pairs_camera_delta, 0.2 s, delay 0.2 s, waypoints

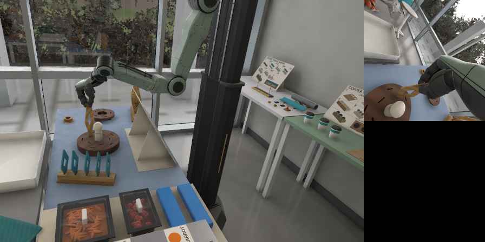R -463 -86 1197, -9 79 61, -88 -35 32, 0, tips 19 46 148, 30 63 150, 8 65 150, -14 52 67. Base. Camera 1486, 11 -89 -44

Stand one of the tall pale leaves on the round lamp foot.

position x=-2 y=+20 z=+10 rotation rx=+0.2 ry=+0.2 rz=-0.1 thumb thumb_x=+3 thumb_y=+18 thumb_z=-7 index index_x=-2 index_y=-11 index_z=-4 middle middle_x=-1 middle_y=-8 middle_z=-4 ring ring_x=+0 ring_y=+0 ring_z=+1 | base forward=+0 left=+0 turn_left=+0.0
